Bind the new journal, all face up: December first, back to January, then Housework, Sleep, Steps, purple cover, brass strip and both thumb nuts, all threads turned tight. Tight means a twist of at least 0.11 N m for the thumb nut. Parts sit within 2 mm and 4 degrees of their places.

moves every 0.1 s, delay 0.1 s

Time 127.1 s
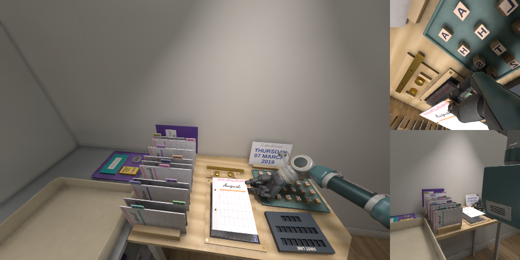C533 R557630339402519508518598489000t515541624i523553625m507554625r490543556l478542551e618575258

R497504498497503480500
R497502499498502486500t504522490i499493497m498487493
R498500500499501494500
hold
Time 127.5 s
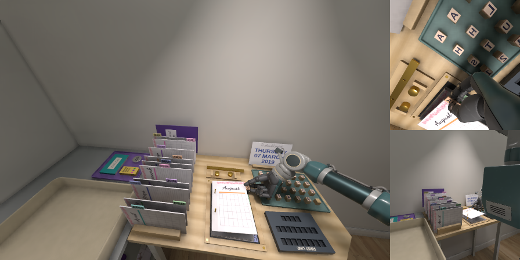C533 R557632339408538510536592485000t515542624i524554626m507554625r490543556l478542551e618573260

hold
R499500499500496500500t502516494i499494498m499491496
R499500500500493499500t501506498i500498499m500497498
R498502500498495490500t500499500i500501500m500501500
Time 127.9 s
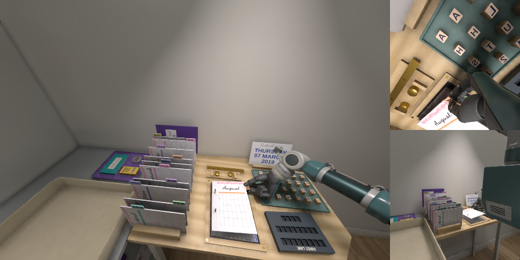C533 R557633339408540505539591487000t515541624i525555626m507555626r490543556l478542551e617573261

R498502500498499482500t500499500
R503499499499500486500t500498500i500502500m500500499
R509497498t500498500i500503500m500501499
R514496497500500499500t500495500i500506500m500505499r500499501l500499501
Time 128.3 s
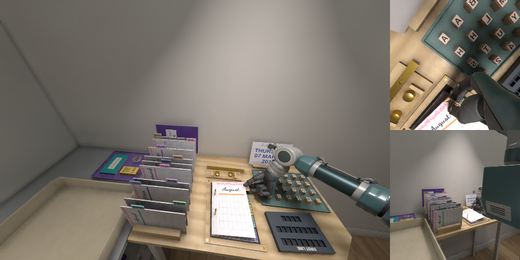C533 R560633339416554503553584486005t515538624i524557626m507558626r490543556l478542551e617572264

R515496497t500494500i499505500m499505499r500499502l500500503
R511490497t500496500r500498506l500499504
R505484498500499499500t500498500m500501500r500499504l501497504e502493498
R497480502504493496500r500497504l501498505e500492503
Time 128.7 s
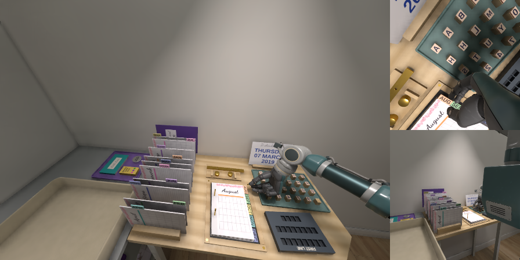C533 R564628338416555503554583487014t515533624i524561626m506562625r490541561l478539556e618570262

R489479506507486492500t500502501i500497500m500498501r500499505l501499504e496492512
R476474513511480489500t500502500i500498500m500499500e491493522
R465468519513477487500t501510497i499495498m500496498r500501501l501500500e486495530
R458466522514475485500t500503499i500498499m500499499r500501501l500500501e481494536
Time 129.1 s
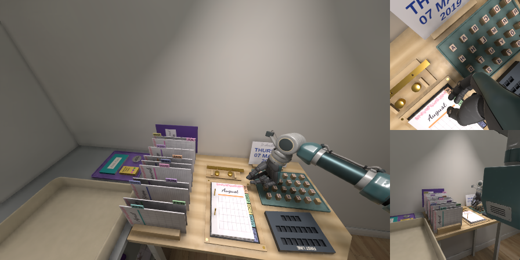C533 R556619343426566491565575514008t515537624i523558625m506560625r490540565l479539559e614567270

R455466522515475485500t500499501i500500501m500498501e477491538
R455467521515475485500i501501501l500500501e475489537
R456469519515475485500e474485535
R458469518514474485500t500499500
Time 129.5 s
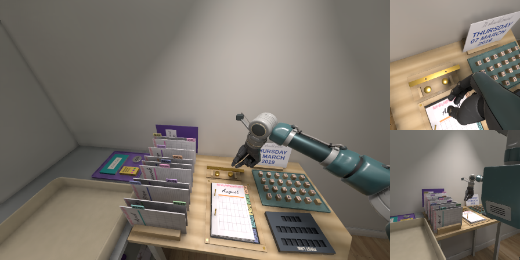C533 R539606352448584483567552553008t515536625i524558625m506558626r490540566l478539560e604561286

R459467517514474485500
R458465518515475486500
R457465518515475486500
R456466518515475485500
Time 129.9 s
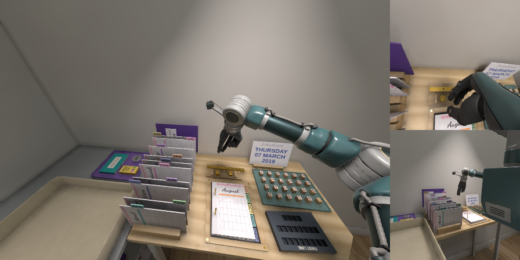C533 R523591360473595487549525584008t515535625i524558625m506558626r490540566l478539560e591553298

R456469517515476485500
R459476514513478487500e470482516
R464485511511481489500e475486512
R472493507509485491500
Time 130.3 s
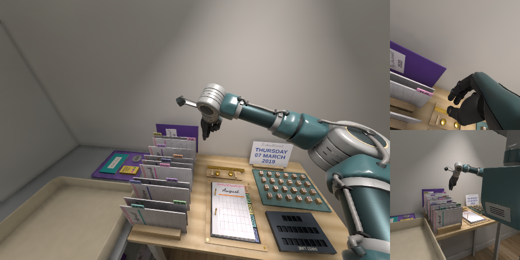C533 R505582368497600502518499598008t515535625i524558625m506558626r490540566l478539560e578546305

R480500503507489493500
R489501500505494496500
R496501499502498499500
hold
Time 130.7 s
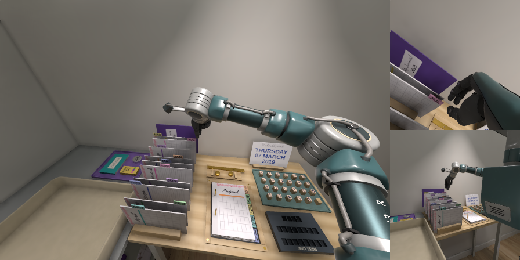C533 R502582368501600507510493599008t515535625i524558625m506558626r490540566l478539560e575545306

hold
R490504499506500500500
R481510500512500499500
R479515499513500498500
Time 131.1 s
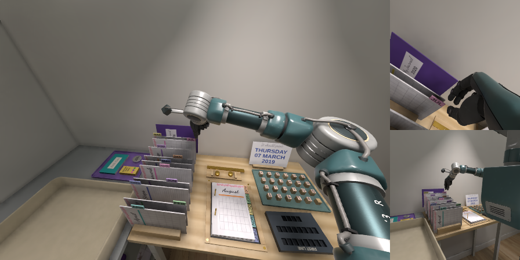C533 R497585369502598518510482598008t515535625i524558625m506558626r490540566l478539560e573547307

R484517500510500499500
R492517499
R498514499
R500508499
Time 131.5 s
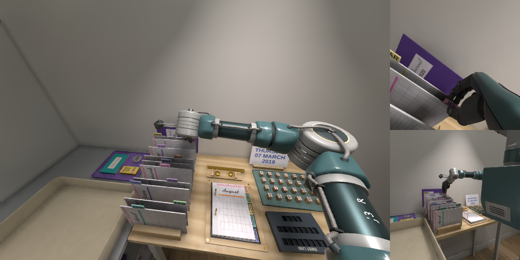C533 R495591370502597524510476597008t515535625i524558625m506558626r490540566l478539560e571551309

R499503499
hold
Rt500503500i500497500m500497500
Rt500506500i500495500m500494500
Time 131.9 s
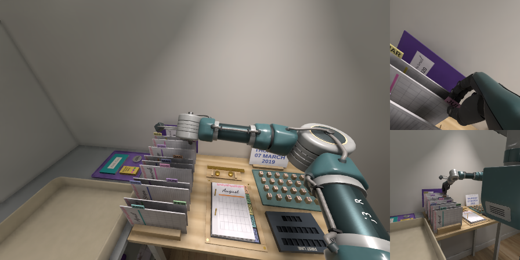C533 R494592370502597524510476597007t515536625i524558625m506557626r490540566l478539560e571551309

Ri500495500
Rt500506500i500495500m500495500
Rt501508497i499497499m500496498r500500499l501500499
Rt502517493i498493497m499492495r500500497l501500497
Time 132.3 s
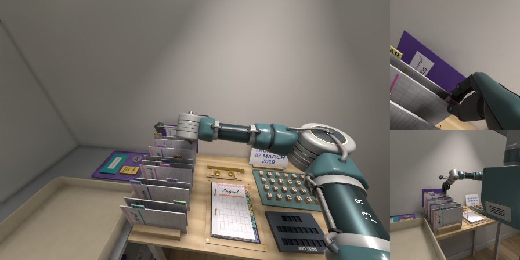C533 R494592370502597524510476597000t515539625i524554626m507554627r490540566l479539560e571551309

Rt503524489i497490495m499489493
Rt503522490r500500497l501500497
Rt503523490i497489495m498488494r500500497l501500497
hold
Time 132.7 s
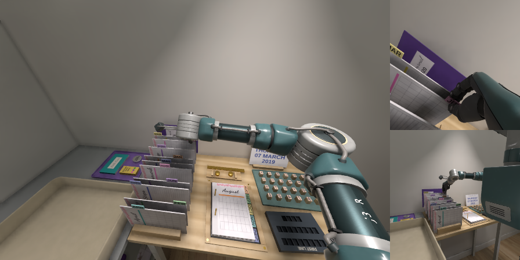C533 R494592370502597524510476597000t515541624i524553625m507553626r490540562l479539556e571551309

Rr500500497l500500498
R499497499
R499487500497500500500r500501497l500500498e497490500
R500475501492500500500e497483499
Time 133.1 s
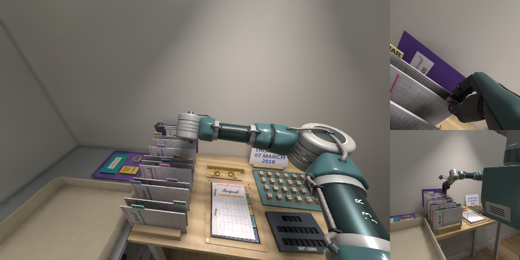C533 R494589370502598520510479597000t514541624i524553625m504553626r490540558l479539553e571550309

R503461502485500501500e493477499
R508452501481500502500r499501499l500501499
R514444499487500502500
R519441496495500501500
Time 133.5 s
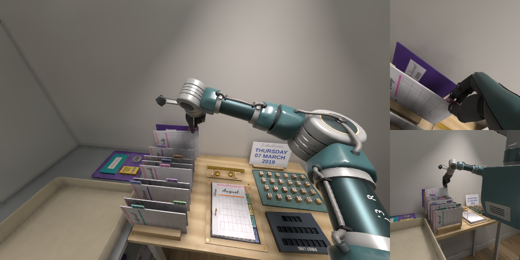C533 R498572370500600501510499599000t515541624i524553625m504553625r490541557l478540552e569540307

R523439495t503523490m501489494r500501499l500501499
R524442495499501502500e508475488
R525457492496507511500
R527476486492513521500
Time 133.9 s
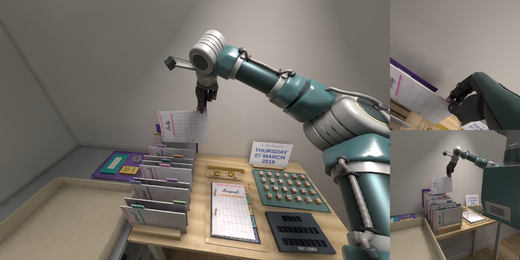C533 R508549368494600498514503599000t515541624i524553625m505552625r490542556l478541551e574531303

R534496476489517527500
R540509466488517528500
R543519460487517526500
R542525457486516525500e557533458
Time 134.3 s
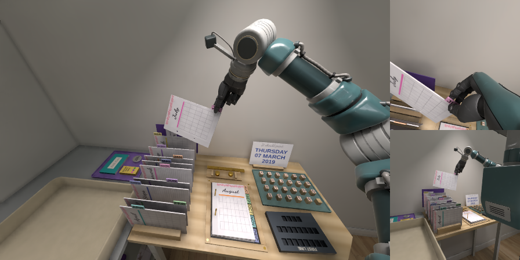C533 R523550355455588488532528590000t515540624i524554625m505552625r490542556l478541551e594542293

R540530456486515523500
R539532456486514522500
R537535456486514521500
R535537456486514520500t501523490i497487495m500491495r500501499l500501500
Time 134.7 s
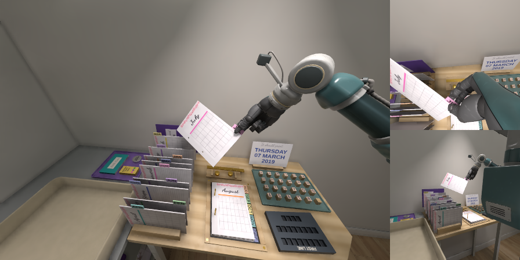C533 R540564334423563487536559572000t515540624i524554625m505552625r490542556l478541551e615555269

R532540455485514520500
R527542454484515519500
R522545454484515518500
R517547455484516518500
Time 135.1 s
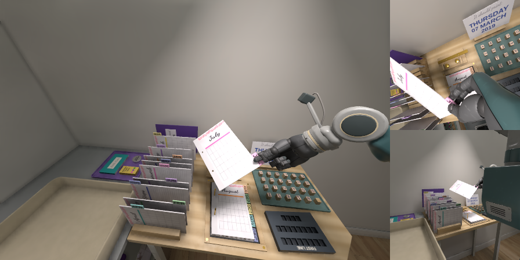C533 R549579318409540493531580551000t515540624i524554626m506551624r490543556l478542551e624559237

R511550456484516517500m500492496
R505551459484517515500e494487446
R500549466485516513500
R496544474487515512500
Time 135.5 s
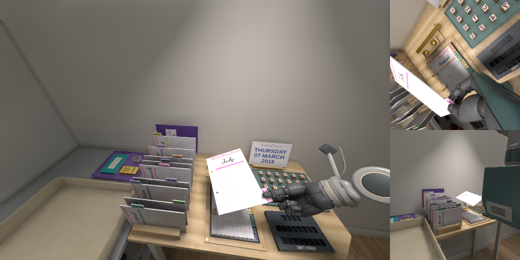C533 R552600303402517510519595524000t515540624i524554626m507551624r490543556l478542551e622554214

R494536483489512509500
R494526491492510506500m499493497
R496514496496506503500
hold
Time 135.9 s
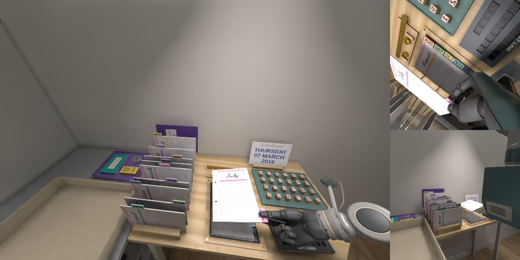C533 R551611298403509523512599510000t515540624i524554626m507552625r490543556l478542551e622552211

R499500500
hold
hold
hold
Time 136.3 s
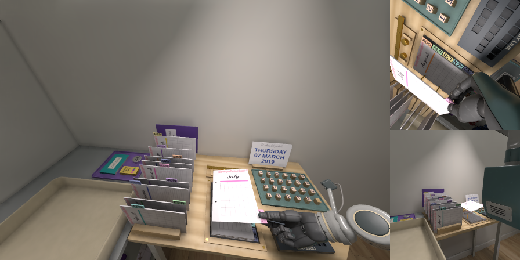C533 R551611298403509523512599510000t515540624i524554626m507552625r490543556l478542551e622552212

R498499500
hold
R498500500
hold
hold
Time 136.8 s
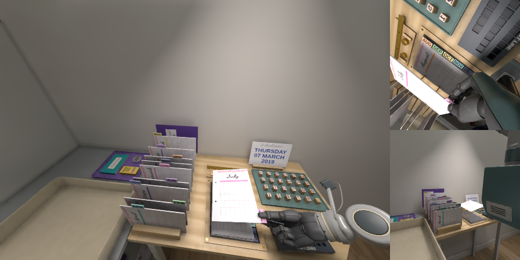C533 R550611299403509523512599510000t515540624i524554626m507552625r490543556l478542551e622552212

hold
R499509499501499502500
R499520499502499504500
R500525499502499504500
R500525498502499504500
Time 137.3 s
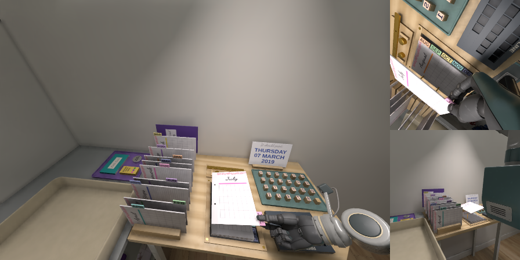C533 R551619298402504522507599512000t515540624i524554626m507552625r490543555l478542551e623554215

R500522498500499503500
R501518499498499502500
R502512499498499501500
R502506499
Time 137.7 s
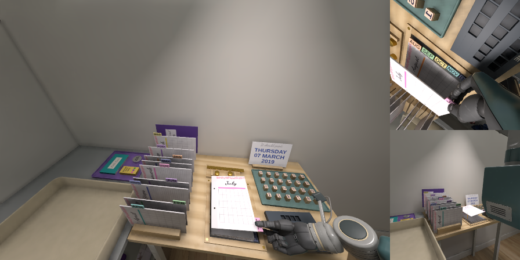C533 R551625298402501520503599511000t515540624i524553626m507552625r490543555l478542551e623556219

R502503499
R502502499
hold
hold
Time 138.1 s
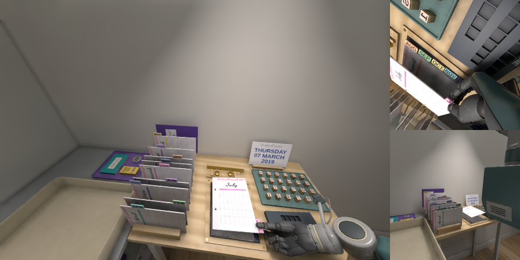C533 R552627298402501520504599511000t515540624i524554626m507552625r490543555l478542551e624556219

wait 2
R499502500500500494500
R498505499499500488500
R498506499498502485500
R498506499498504484500
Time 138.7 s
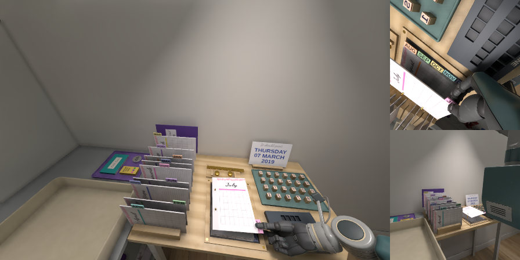C533 R552629298403515521517598509000t515540624i524553626m507552625r490543555l478542551e623555220

R497505499497504482500
R497504499497504481500
R498502500498503487500
hold
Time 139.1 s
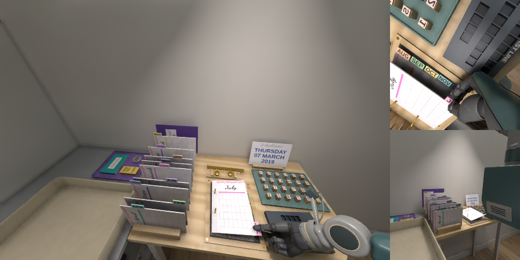C533 R552632298410537524539592504000t515540624i524554626m507552625r490543555l478542551e624554221

hold
hold
hold
R500500501500497500500t500517493i498490496m499494497
R499500501500494498500t500506498i499497499m499498499
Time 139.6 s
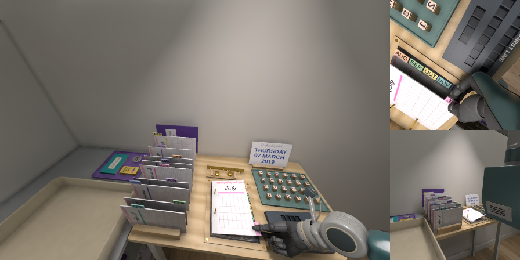C533 R552632298411538524540591504000t515540624i524554626m507552625r490543555l478542551e624554222

R498502501499495493500t500499500i500501500m500501500
R499502500499498487500t500499500i500501500m500501500
R503499499499500490500t500498500i500501500m500502500
R509496498t500498500i500502500m500502500
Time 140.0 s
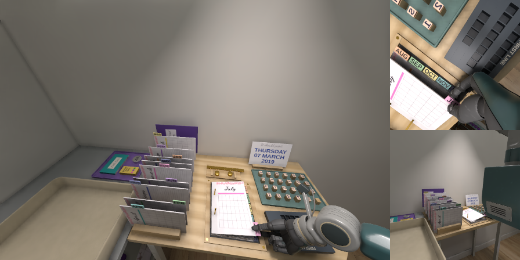C533 R552633298415549518550586505002t515538625i524556626m507554626r490543555l478542551e624556225

R514496497t500495500i500506500m500506500r500499501l500499501e498496487
R515497497t500495500i500507500m500506500r500499502l500500503
R511491498i500503499r500499505l500499504
R505484500501499499500m499502500r500499504l501498506
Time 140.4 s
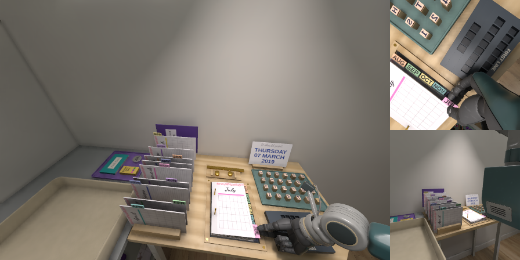C533 R558631297415550519551586505014t515533625i524562626m507561626r490542558l478541554e623553220

R497478505502492496500r500499506
R488476511504485493500t500502500i500498500m499498500r500499506l501499504
R475474521506479490500t500505499i499498500m500497499r500499504
R463472528508476487500t500501500i500498500m500498500r500500502
